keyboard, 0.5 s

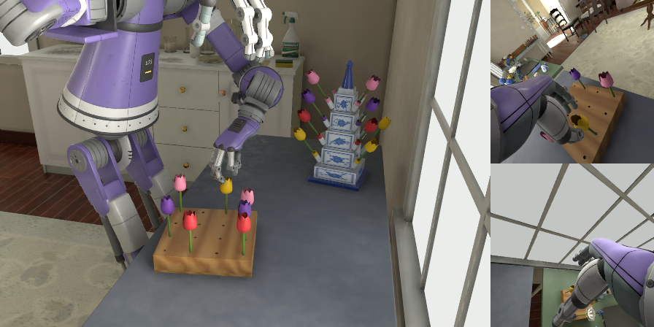R -20 96 594, 0 100 0, 73 0 -68, 96, tips 15 -12 123, 21 106 124, 4 106 125, -13 107 122. L -40 470 1009, -5 100 -5, 62 7 78, 36, tips 15 -21 124, 24 -72 125, 7 -73 126, -10 -41 66. Base. Camera 622, 0 40 92, 100 -1 0

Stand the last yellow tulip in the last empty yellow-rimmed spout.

L> f20
